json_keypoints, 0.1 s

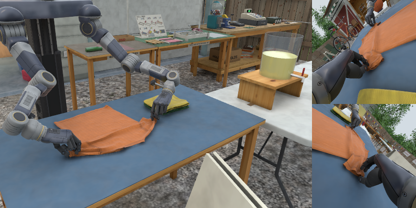R 607 -220 22, 13 28 -95, 40 86 31, 22, tips 15 29 125, 23 65 125, 6 65 125, -10 40 66, -21 39 60. L 608 242 21, 11 -29 -95, -36 88 -31, 0, tips 19 -53 119, 28 -59 126, 5 -42 118, -10 -43 56, -22 -41 51. Base. Camera 1480 -600 639, -66 63 -41, 68 73 3
{"right": {"points": [591.5, -253.6, 136.2, 598.5, -237.4, 15.7, 615.2, -201.6, 28.7], "thumb": [14.7, 28.8, 124.5], "index": [23.5, 65.2, 125.5], "middle": [6.4, 65.4, 125.4], "ring": [-9.6, 40.3, 66.3], "little": [-21.0, 39.0, 59.5]}, "left": {"points": [594.1, 276.9, 135.0, 604.2, 251.0, 17.8, 611.4, 233.4, 24.0], "thumb": [19.3, -53.2, 119.1], "index": [27.7, -59.1, 125.9], "middle": [5.1, -42.4, 117.7], "ring": [-9.8, -42.9, 55.9], "little": [-21.8, -41.5, 51.0]}, "base": [0.0, 0.0, 0.000]}

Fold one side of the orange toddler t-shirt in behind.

{"right": {"points": [590.1, -255.2, 143.8, 596.7, -241.0, 22.9, 614.0, -204.0, 35.8], "thumb": [14.7, 27.8, 124.5], "index": [23.4, 65.3, 125.5], "middle": [6.4, 66.4, 125.4], "ring": [-9.6, 40.2, 65.5], "little": [-20.7, 38.9, 59.6]}, "left": {"points": [594.1, 276.9, 134.9, 604.2, 251.1, 17.7, 611.4, 233.4, 24.0], "thumb": [21.2, -78.0, 101.9], "index": [19.2, -35.9, 115.2], "middle": [5.3, -38.8, 114.8], "ring": [-9.9, -43.1, 55.6], "little": [-21.3, -41.0, 51.6]}, "base": [0.1, 0.0, 0.000]}
